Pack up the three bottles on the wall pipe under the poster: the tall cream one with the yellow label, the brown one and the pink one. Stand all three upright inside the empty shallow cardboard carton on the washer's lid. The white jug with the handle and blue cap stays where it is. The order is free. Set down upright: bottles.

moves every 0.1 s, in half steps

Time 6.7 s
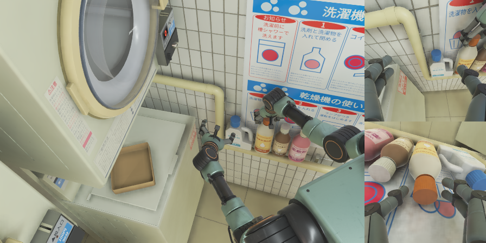C555 R559818460501597526400500506055t500463645i512535646m488535646e600741381 L502791434523550584590521462109t500563645i512438647m488438647e521756313

Rt500512500i500488500m500488500
Rt500512500i500488500m500488500
Rt500502500i500498500m500498500
Rt500509497i500493498m500494498
Rt500517494i500487496m500488496
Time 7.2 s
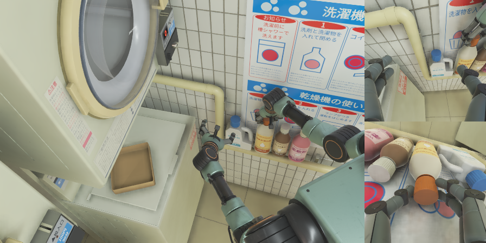C555 R558818460501597526400500506032t500475645i512524646m488524646e599741381 L502791434523550584590521462109t500563645i512438647m488438647e521756313

Rt500524490i500482494m500482494
Rt500521491
R502490495500492500500t500522491i500482494m500483494
R500482489500482500500t500521492
R499482486500472500500
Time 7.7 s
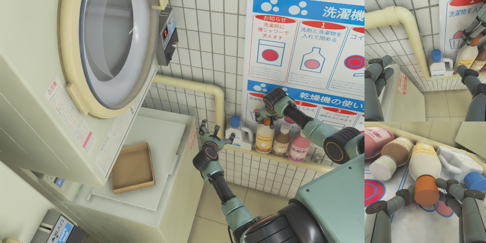C555 R558817460500597526400500502028t500478644i512523646m488523646e600742379 L502791435523550584590521462109t500563645i512438647m488438647e521756313

R500486483500466500500
R502490484500462500500
R502492484500460500500
R503494486500460500500
R500494485500460500500
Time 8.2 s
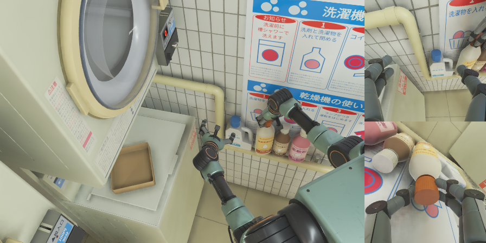C555 R558814455492597524406500467028t500478644i512523646m488522646e603746374 L502791434523550584590521462109t500563645i512438647m488438647e521756313

R502496484500460500500
R501496487501460502500
R503496486501460502500
R503494486500462500500
R504494483500462500500
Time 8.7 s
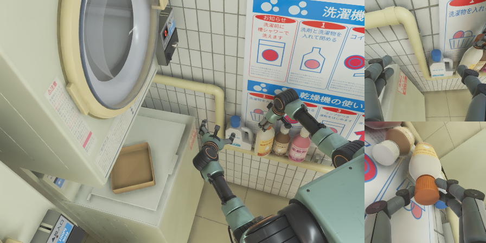C555 R557813452483597520424500435028t500478644i512523646m488522646e606749371 L502791434523550584590521462109t500563645i512438647m488438647e521756313

R504496483500460500500
R505496481501460502500
R505494481501460504500
R504484477502462506500
R499470477506462509500
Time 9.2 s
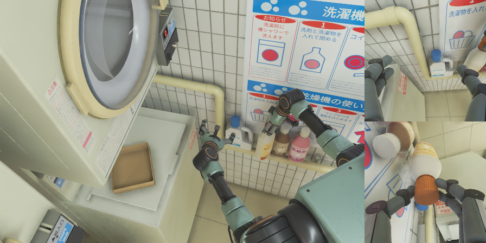C555 R558811447475596513451500413028t500478644i512523646m488522646e610751369 L502791434523550584590521462109t500563645i512438647m488438647e521756313

R493452477504462511500
R486440480505462513500
R471428492503464514500
R454422503503466514500
R436422518503474512500 L502498499
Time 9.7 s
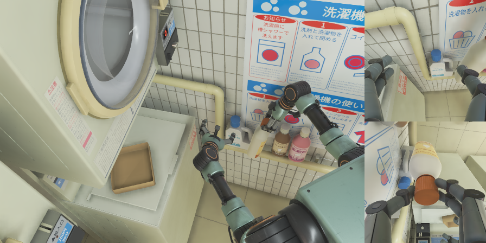C555 R551795443461592507482500402028t500478644i512523646m488522646e610751369 L502791434523550584590521462109t500563645i512438647m488438647e521756313

R424426530501482508500
R417430535500490506500
R416432537500496504500
R416436537
R418438538501500502500
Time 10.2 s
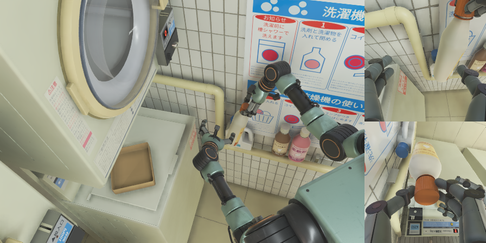C555 R529777452457590503491500400028t500478644i512523646m488522646e595737382 L502791434523550584590521462109t500563645i512438647m488438647e521756313

R431448531
R449460522
R472478511
R491488506
hold
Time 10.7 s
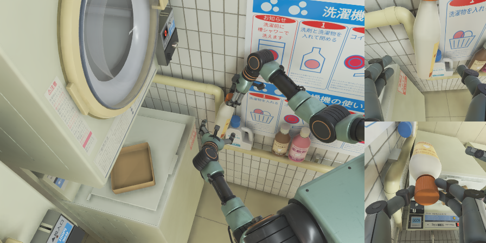C555 R517769457456590504492500400028t500478644i512523646m488522646e588725390 L502791434523550584590521462109t500563645i512438647m488438647e521756313

hold
L509508518t500496500i500502500m500502500
L513518540t500488500i500511500m500511500
L517524555t500487500i500512500m500512500
L520526561i500511500m500511500
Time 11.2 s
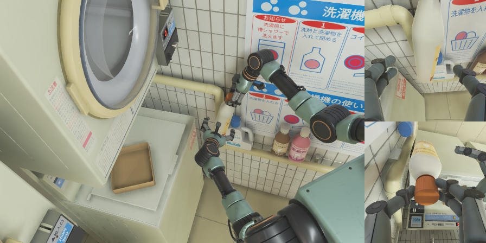C555 R517769457456590504491500400028t500478644i512523646m488522646e588725390 L504795441523550584590521462091t500554645i512446647m488446647e521754320

L520528563t500495500i500512500m500512500
R503498497 L521526558499498503500t500497500i500512500m500512500
L517522549t500496500i500512500m500512500
L515516539t500493500i500512500m500512500
L509508522t500492500i500511500m500511500
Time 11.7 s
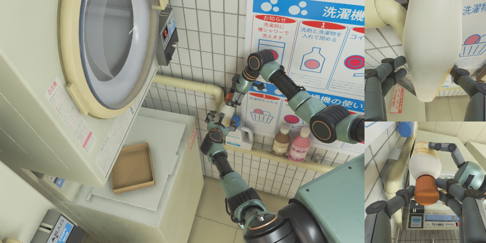C555 R517769457456590504491500400028t500478644i512523646m488522646e588725390 L508801456522550584590522463068t500547645i512462647m488462647e518745336

Lt500491500i500505500m500505500
Lt500489500i500505500m500505500
Lt500496500i500504499m500504499
Lt500488498i500512497m500512497
Lt500479495i500519495m500519495
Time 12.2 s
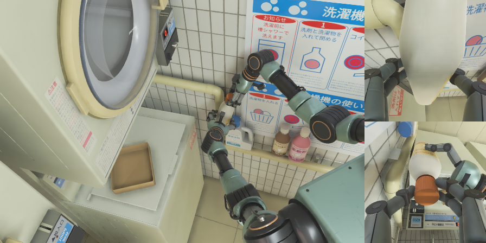C555 R517769457456590504491500400028t500478644i512523646m488522646e588725390 L508802457522550584590522463058t500541646i512467647m488467647e518744337

Lt500475494i500519495m500519495
L504498499t500474494i500520495m500520495
Ri500481493
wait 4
Rt500511497i500490498m500491498
Rt500501500i500499500m500499500
Rt500499500i500502500m500502500
Rt500498500i500503500m500503500
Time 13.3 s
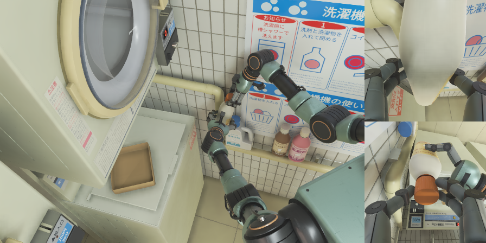C555 R517769457456590504491500400032t500476645i512525646m488524646e588725390 L508802457522550583590521463055t500540645i512468646m488468646e518744337

Rt500497500i500503500m500504500
Rt500492500i500508500m500508500
Rt500489500i500510500m500510500
hold
Rt500494500
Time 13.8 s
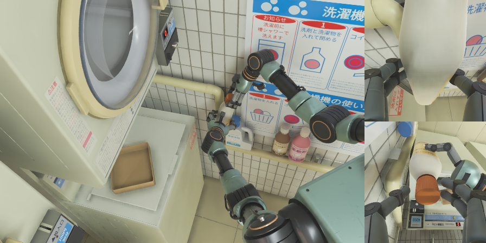C555 R517769457456590504491500400053t500465645i512535646m488534646e588725390 L508802457522550584590522463055t500540645i512468646m488468646e518744337

hold
hold
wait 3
R512488497500504500500
R526472494499512503500
R546470491497522503500 L489494494499496498500
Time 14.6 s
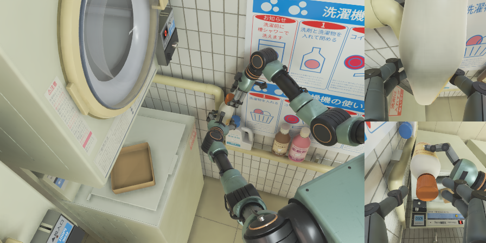C555 R520766457455589506486499401055t500463645i512536646m488535646e589727388 L508802457522550584590521463055t500540645i512468646m488468646e518744337

R570482488496530506500 L468488485500486496500
R588498483494536507500 L443482475500476494500
R593510481494538507500 L425478467501468491500
R589518480494540507500 L412474461500464489500
R585526482496540506500 L407474459501462487500
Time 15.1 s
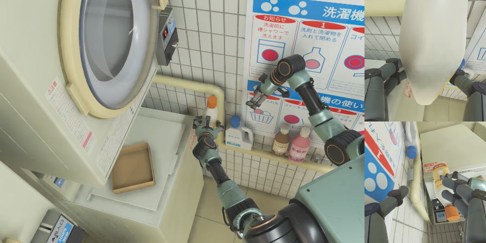C555 R541767453454587517454493411055t500463645i512536646m488535646e601743378 L490797449505549587598514487055t500540645i512468646m488468646e517750328

R583530481498540505500 L407472461502462489500
R582532479500540504500 L407474461502462489500
R579536478501540502500 L407474459503460490500
R577540476501540502500 L404474458503460492500
R575542477503538501500 L406476457503462492500
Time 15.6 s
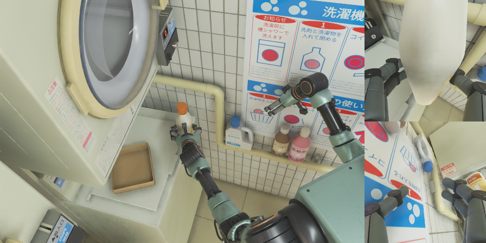C555 R562777448461586533426491433055t500463645i512536646m488535646e615754363 L464791438479548585598504521055t500540645i512468646m488468646e511753318

R574546480504538499500 L402476457504462494500
R570548481505540496500 L402480457503462497500
R568548482505540496500 L400482459501460497500
R566548483506540498500 L400484464500460500500
R566552487506540498500 L397488467500460500500
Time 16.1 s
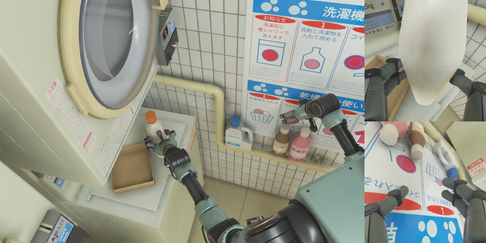C555 R580789444477585548407495464056t500463645i512536646m488535646e625759347 L436786427453547574585501553055t500540645i512468646m488468646e503753314

R562554489505540496500 L398492475500460500500
R560556489505540496500 L395494483500460500500
R558562488505540496500 L405494494500468500500
R555566492505538496500 L428496507500478500500
R545562493506534498500 L459498512500488500500
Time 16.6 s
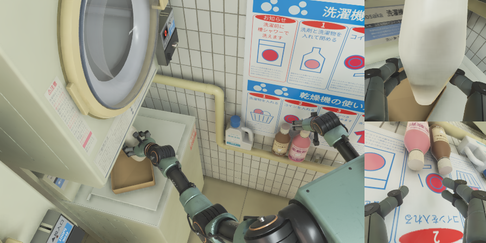C555 R595805442498583556400499498056t500463645i512536646m488535646e629759338 L412786425435547559568501574055t500540645i512468646m488468646e493745323

R533556498504526499500 L486498508
R522540500502514499500
R511518500502506499500
L504496499
R502500499
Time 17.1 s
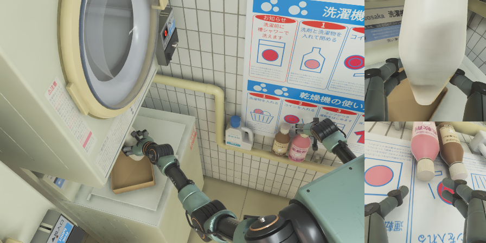C555 R598812442504582557400500508056t500463645i512536646m488535646e630759337 L411786425434547559567501574055t500540645i512468646m488468646e492743325

hold
R501510504 L502510499
R501526508 L499534498497500499500
R502542510 L497550497
R503548512 L497552499
R503548512498500501500 L502540499
